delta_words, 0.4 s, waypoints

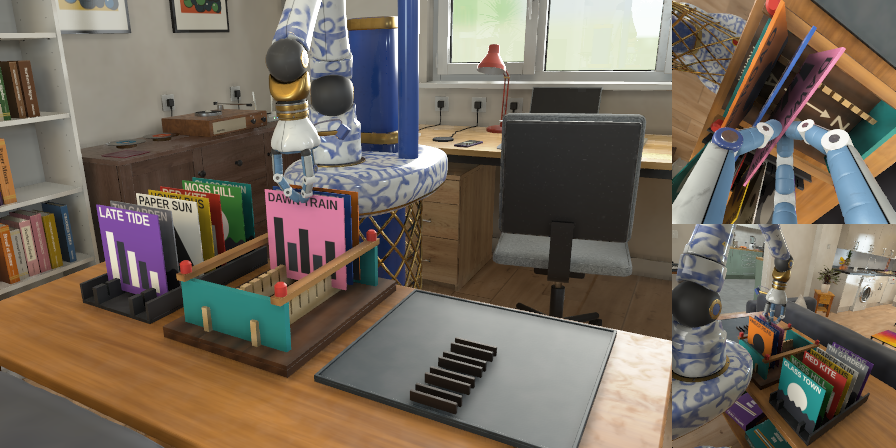R -77 277 1087, 5 100 5, -50 6 -86, 3, tips 0 -11 147, 7 5 146, -6 5 146. Base. Camera 502, -1 30 95, 100 4 0

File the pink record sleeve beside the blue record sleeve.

R down 2 tipaway 0 open 6t500497500i503501500m496502500 B500500500
